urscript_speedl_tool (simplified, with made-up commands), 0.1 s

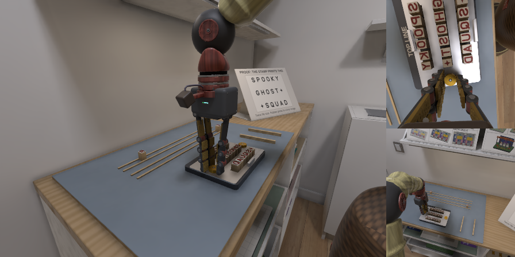R 43 211 380, 1 100 0, 73 -1 -69, 24. Camera 261, -1 31 95, 100 3 0

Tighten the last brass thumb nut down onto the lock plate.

speedl(in_tool([0.005, -0.007, 0.010, 0.00, 0.01, 0.05]), a=5)
rq_move(233)
